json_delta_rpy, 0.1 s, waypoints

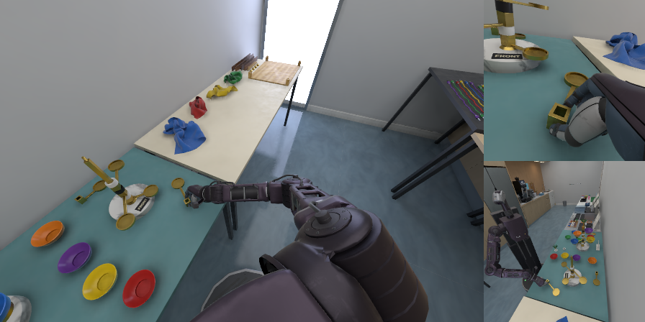R 508 -45 17, 11 53 -84, 99 -1 12, 9, tips 13 24 104, 13 54 105, 6 37 54, -8 33 50, -18 33 45. Base. Head -36 49. Camera 114 -47 658, 53 -38 -76, -58 -81 0

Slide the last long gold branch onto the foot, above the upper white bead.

{"arm": {"position": {"x": 0.9, "y": -3.8, "z": 57.6}, "rotation": {"roll": 0.2, "pitch": 0.3, "yaw": 0.5}, "grip": 0.00, "thumb": {"thumb_x": 3.7, "thumb_y": 32.4, "thumb_z": -15.7}, "index": {"index_x": 7.0, "index_y": -33.0, "index_z": -18.0}, "middle": {"middle_x": 0.0, "middle_y": 1.0, "middle_z": -1.3}, "ring": {"ring_x": 0.0, "ring_y": 0.5, "ring_z": -1.5}, "little": {"little_x": 0.0, "little_y": 1.0, "little_z": -1.2}}, "base": {"forward": -0.5, "left": 0.7, "turn_left": -0.1}, "head": {"pan": 0.8, "tilt": 0.0}}
